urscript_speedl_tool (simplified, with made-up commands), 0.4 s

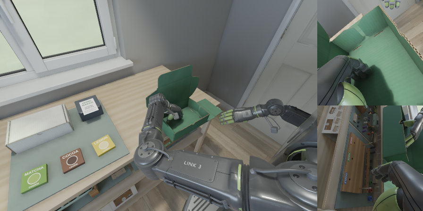R 434 639 558, -10 88 46, -99 -3 -15, 96, tips 15 -12 123, 21 106 124, 4 107 126, -12 107 121, -28 104 102. L 100 629 548, 3 100 -1, -77 1 -64, 80, tips 14 0 124, 21 -95 125, 4 -94 125, -13 -95 121, -27 -94 107. Base. Camera 1425, 1 68 73, 100 -2 0

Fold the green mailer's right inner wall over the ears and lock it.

right: speedl(in_tool([0.026, 0.006, 0.070, -0.06, -0.16, 0.05]), a=5)
right: rq_move(0)
right: set_thumb([0.000, 0.000, 0.000])
right: set_index([0.000, 0.000, 0.000])
right: set_middle([0.000, 0.000, 0.000])
right: set_ring([0.000, 0.000, 0.000])
right: set_little([0.000, 0.000, 0.000])
left: speedl(in_tool([0.000, 0.000, 0.000, 0.00, 0.00, 0.00]), a=5)
left: rq_move(40)
left: set_thumb([0.001, 0.002, -0.001])
left: set_index([0.000, 0.000, 0.000])
left: set_middle([0.000, 0.000, 0.000])
left: set_ring([0.000, 0.000, 0.000])
left: set_little([0.000, 0.000, 0.000])
set_base([0.000, 0.000, 0.000])
